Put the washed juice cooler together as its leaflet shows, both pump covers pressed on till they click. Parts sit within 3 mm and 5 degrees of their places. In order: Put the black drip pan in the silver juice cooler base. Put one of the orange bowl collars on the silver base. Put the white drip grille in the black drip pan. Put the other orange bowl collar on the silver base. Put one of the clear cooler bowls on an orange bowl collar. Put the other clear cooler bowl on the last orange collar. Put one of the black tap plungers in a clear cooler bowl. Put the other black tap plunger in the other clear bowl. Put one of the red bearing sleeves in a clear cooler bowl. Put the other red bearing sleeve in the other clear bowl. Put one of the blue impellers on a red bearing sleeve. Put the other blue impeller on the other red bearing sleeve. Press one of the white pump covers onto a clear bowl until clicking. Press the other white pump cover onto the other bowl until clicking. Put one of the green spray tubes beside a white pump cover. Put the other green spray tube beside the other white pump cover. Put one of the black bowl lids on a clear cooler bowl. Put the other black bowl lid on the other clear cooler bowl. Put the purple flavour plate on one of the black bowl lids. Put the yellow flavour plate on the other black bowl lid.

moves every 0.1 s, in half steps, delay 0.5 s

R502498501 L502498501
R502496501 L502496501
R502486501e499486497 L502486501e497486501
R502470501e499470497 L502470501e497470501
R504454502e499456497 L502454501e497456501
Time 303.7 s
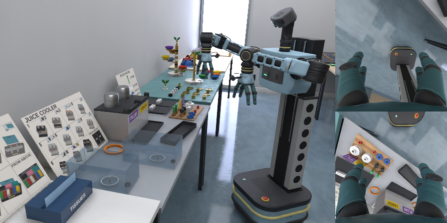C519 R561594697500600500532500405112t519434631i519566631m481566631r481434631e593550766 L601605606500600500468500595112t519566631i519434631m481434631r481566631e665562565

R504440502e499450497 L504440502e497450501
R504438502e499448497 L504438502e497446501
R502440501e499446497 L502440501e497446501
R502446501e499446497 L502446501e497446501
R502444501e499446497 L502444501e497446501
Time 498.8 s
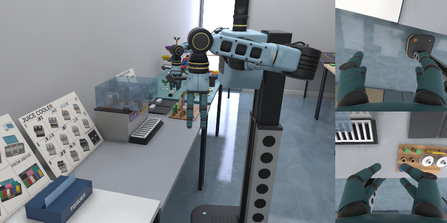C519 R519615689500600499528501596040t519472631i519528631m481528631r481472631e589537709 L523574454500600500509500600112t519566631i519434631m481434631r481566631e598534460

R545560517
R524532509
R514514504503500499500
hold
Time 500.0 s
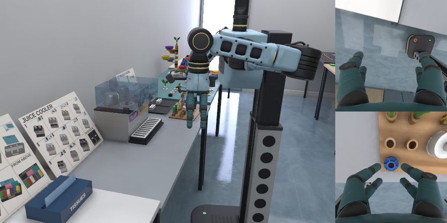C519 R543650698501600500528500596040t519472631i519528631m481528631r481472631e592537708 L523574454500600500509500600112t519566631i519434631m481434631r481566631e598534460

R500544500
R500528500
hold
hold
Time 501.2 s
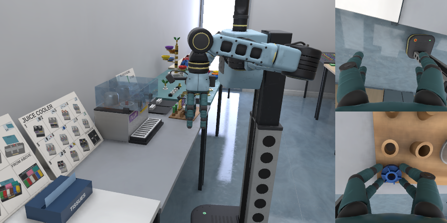C519 R542663698500600500528500596033t518476631i519524631m481525631r481476631e584544709 L523574454500600500509500600112t519566631i519434631m481434631r481566631e598534460

hold
Rm500493498
Rt500504499r500510497
Ri500492498m500492498
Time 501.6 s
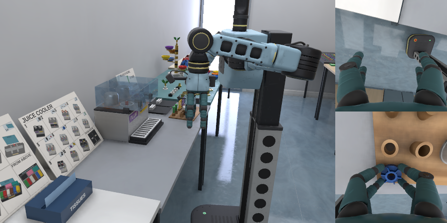C519 R542663698500600500528500596025t519480630i519521631m481522631r481477631e584544709 L523574454500600500509500600112t519566631i519434631m481434631r481566631e598534460

hold
Rr500511497
Rt500505498i500491497m500491497
Rr500512497
Ri500490497m500490497
hold
Rm500489497r500512496
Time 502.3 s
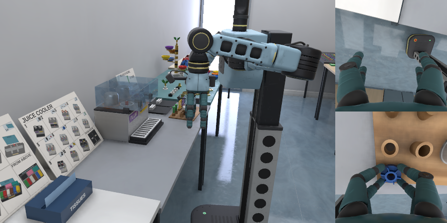C519 R542663698500600500528500596024t519480630i519520630m481521630r481478631e584544709 L523574454500600500509500600112t519566631i519434631m481434631r481566631e598534460

Rt500505499i500489497r500513496
hold
Rm500489496
Rt499506498i500488496m500488496r500514496
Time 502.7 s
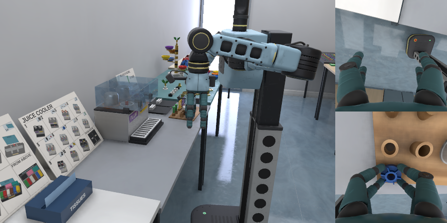C519 R542663698500600500528500596023t519481630i519520630m481521630r481478631e584544709 L523574454500600500509500600112t519566631i519434631m481434631r481566631e598534460

R501492498
R501474498r500514495
R492448494
R475420482
R455398468499500497500
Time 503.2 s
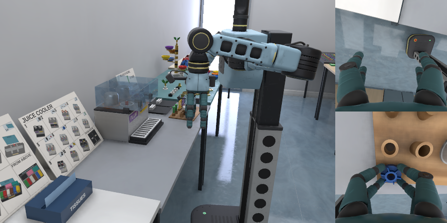C519 R542663698500600500528500596023t519481630i519520630m481520630r481478631e584544709 L523574454500600500509500600112t519566631i519434631m481434631r481566631e598534460

R438386453
R426382446
R421382441497500497500
R420382441498500495500
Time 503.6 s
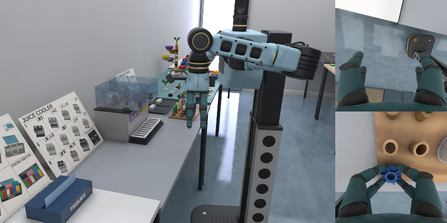C519 R542659698500600500528500596023t518481630i519520630m481520630r481478631e586542709 L523574454500600500509500600112t519566631i519434631m481434631r481566631e598534460

R420380441498500495500
R420380441498500495500
R418380440
R419380438498500495500
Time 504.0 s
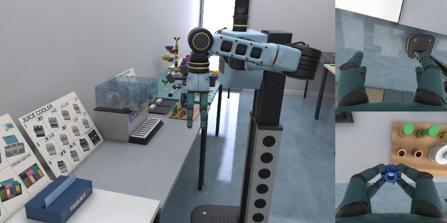C519 R533640691501600500528500596023t518481630i519520630m481520630r481478630e589538709 L523574454500600500509500600112t519566631i519434631m481434631r481566631e598534460

R419380438e405510491 Le499500502
R417382437498500495500
R413386435
R404406427498500495500
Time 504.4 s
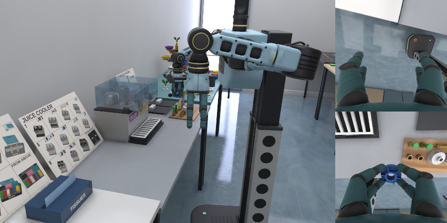C519 R519620681504600499529500596023t518481630i519520630m481520630r481478630e584540709 L523574454500600500509500600112t519566631i519434631m481434631r481566631e598534460

R393438417
R381466409498500495500
R378486406
R376494405499500497500
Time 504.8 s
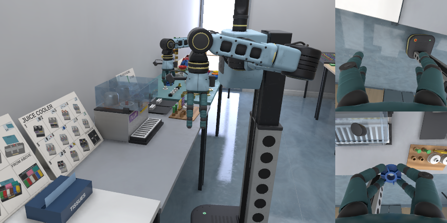C519 R504599670506600498529500596023t518481630i519520630m481520630r481478630e568542708 L523574454500600500509500600112t519566631i519434631m481434631r481566631e598534460

R377498403499500497500
R378506406497500497500
R382520408499500497500
R397550419498500499500
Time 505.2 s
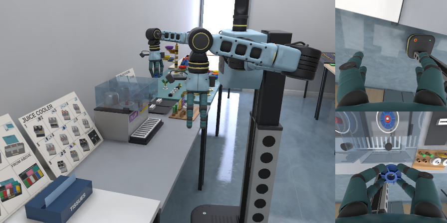C519 R486586657510599497529500596023t518481630i519520630m481520630r481478630e545542699 L523574454500600500509500600112t519566631i519434631m481434631r481566631e598534460

R419586436
R448608460501500503500
R475608482
R491588496
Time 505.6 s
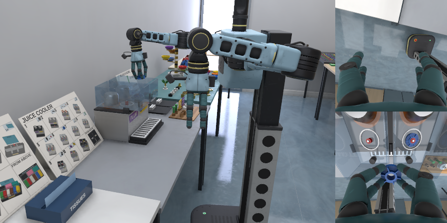C519 R464586641514599496529500596023t518481630i519520630m481520630r481478630e524542679 L523574454500600500509500600112t519566631i519434631m481434631r481566631e598534460

R499560502
R501536503
hold
hold
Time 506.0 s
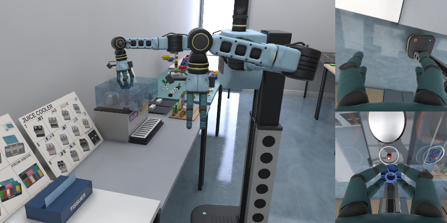C519 R449598629517598495529500596023t518481630i519520630m481520630r481478630e514544654 L523574453500600500509500600112t519566631i519434631m481434631r481566631e598534460

hold
hold
hold
hold
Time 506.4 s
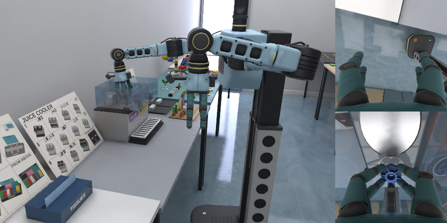C519 R447611628516599495529500596023t518481630i519520630m481520630r481478630e513549648 L523574454500600500509500600112t519566631i519434631m481434631r481566631e598534460

R505498503
hold
hold
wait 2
R505502503497498501500
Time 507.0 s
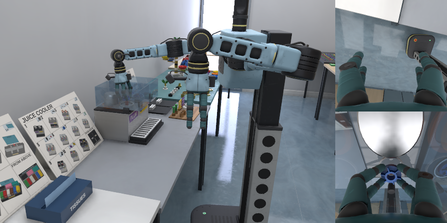C519 R447611628515599495529500596023t518481630i519520630m481520630r481478630e513549648 L523574454500600500509500600112t519566631i519434631m481434631r481566631e598534460

R505508503494498499500
R505510503
R504510502496500500500
R504508500
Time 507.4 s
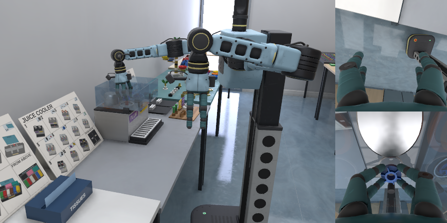C519 R448611628515599495529500596023t518481630i519520630m481520630r481478630e514549649 L523574454500600500509500600112t519566631i519434631m481434631r481566631e598534460

R506506501
R508504502
R508502502
R508502502
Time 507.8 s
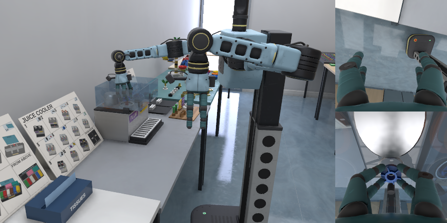C519 R448613628515599493528502596023t518481630i519520630m481520630r481478630e514550650 L523574454500600500509500600112t519566631i519434631m481434631r481566631e598534460

R506504501501500503500
R506508501501500507500
R504510500501500507500
R504510502500500509500
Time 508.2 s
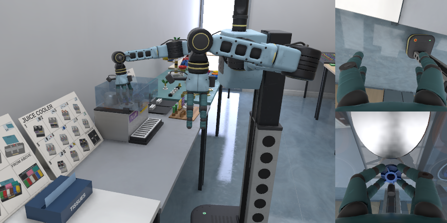C519 R448614628515599493528503596023t518481630i519520630m481520630r481478630e514551651 L523574454500600500509500600112t519566631i519434631m481434631r481566631e598534460

R504508502503500512500
R505506503505500518500
R506504501506500516500
R506506501503500512500
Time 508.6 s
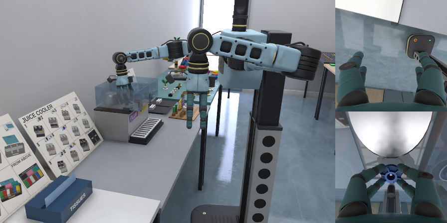C519 R449615628513599493528503596023t518481630i519520630m481520630r481478630e515552653 L523574454500600500509500600112t519566631i519434631m481434631r481566631e598534460

R504506502501500507500
hold
hold
hold
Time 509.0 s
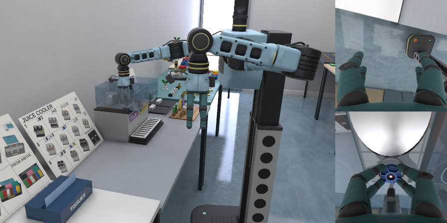C519 R449616628506600495528503596023t518481630i519520630m481520630r481478630e516553659 L523574454500600500509500600112t519566631i519434631m481434631r481566631e598534460

Rt500504499i500491497m500491497r500509497
Rt500501499i500497499m500497499r500503499
Rt500499500i500501500m500501500r500499500
Rt500497500i500504500m500504500r500497500
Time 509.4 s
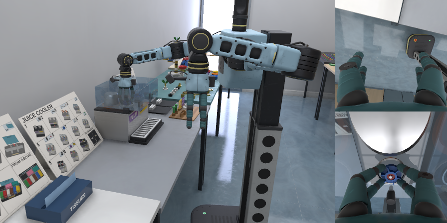C519 R449617628501600497528503596023t518481630i519520630m481520630r481478630e518553663 L523574454500600500509500600112t519566631i519434631m481434631r481566631e598534460

Rt500496500i500505500m500505500r500496500
hold
Ri500504500
Ri500504501r500501500
Ri500504501r500501500
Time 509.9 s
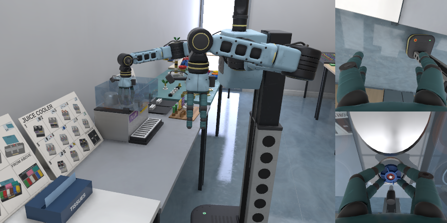C519 R449617628501600497528503596026t519479630i519521630m481521630r481476630e518553663 L523574454500600500509500600112t519566631i519434631m481434631r481566631e598534460

hold
R504498502
R504496502
Ri500503500
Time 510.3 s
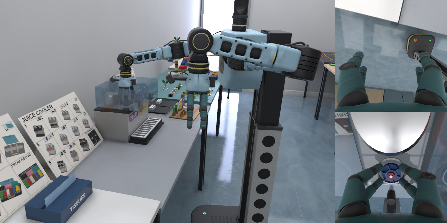C519 R449617628501600497528503596032t519476630i519523630m481525630r481473630e518553663 L523574454500600500509500600112t519566631i519434631m481434631r481566631e598534460

R501496503t500499500i500501500
Rt500498501m500501500r500499500
Rt500497501m500502500
Rm500502501r500498501
Ri500501501
R504494502
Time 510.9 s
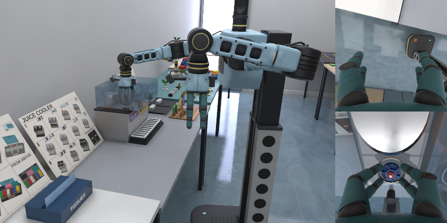C519 R449617628501600497528503596036t519476630i519527631m481526630r481474630e518553663 L523574454500600500509500600112t519566631i519434631m481434631r481566631e598534460

R504478502t500499500
R504456502t500500501i500499500m500499500r500502500
R503420503t500504500i500493499m500493499r500507499
R506390507t500501500i500499500m500499500r500501500
R517368521t500505499i500492499m500493499r500507499
R536370541t500501500i500501500m500501500r500499500
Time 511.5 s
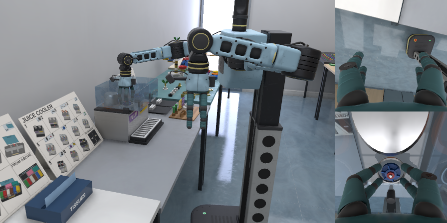C519 R449616628501600497528503596040t519473631i519528631m481528631r481472631e518553663 L523574454500600500509500600112t519566631i519434631m481434631r481566631e598534460

R562406575i500501500m500501500r500499500
R584446603501500498500t500499500i500502500
R598480621t500499500e587492617
R604494628
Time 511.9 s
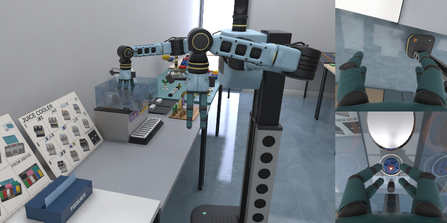C519 R449605628500600497528503596035t519475631i519525631m481525631r481475631e517548665 L523574454500600500509500600112t519566631i519434631m481434631r481566631e598534460

R607500627
R605502626
R605502626501500498500
R605504626
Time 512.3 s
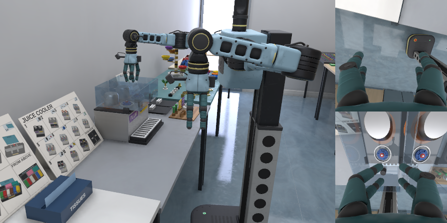C519 R458587638499600497528503596033t519476631i519525631m481525631r481476631e524542679 L523574453500600500509500600112t519566631i519434631m481434631r481566631e598534460

R604514623
R602528622502500496500
R598550616
R594566612
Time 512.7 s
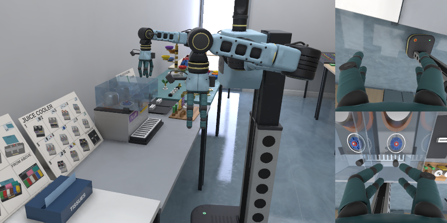C519 R475587660499600497528503596034t519475631i519525631m481525631r481475631e543541698 L523574454500600500509500600112t519566631i519434631m481434631r481566631e598534460

R591578608
R590582606
R588584605
R587586602
